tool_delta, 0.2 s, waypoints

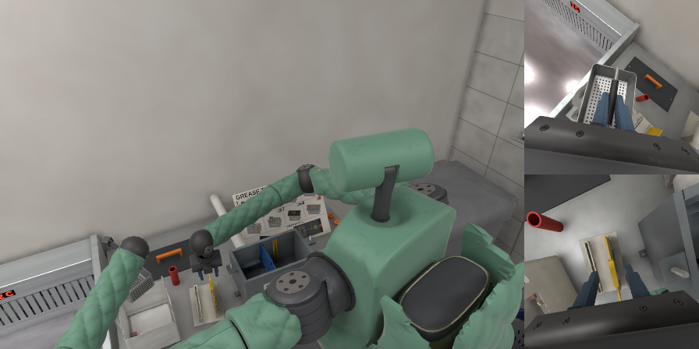R -273 1155 1027, -4 98 17, 97 -1 26, 46. L -511 958 895, -45 78 43, 64 -5 77, 12. Base. Camera 1304, -3 56 83, 100 6 0

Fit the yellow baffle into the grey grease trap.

R484497533500500500500 L500500499499501499488 B500500500
